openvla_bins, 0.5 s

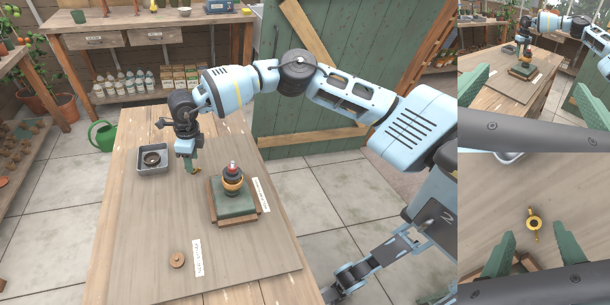R -118 31 730, 0 72 70, 12 -69 71, 50. L 308 244 200, -57 -54 62, 82 -40 41, 110. Base. Camera 604, 1 -70 -71

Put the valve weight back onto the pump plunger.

128 146 146 128 128 128 116 128 128 128 128 128 128 255 128 128 128
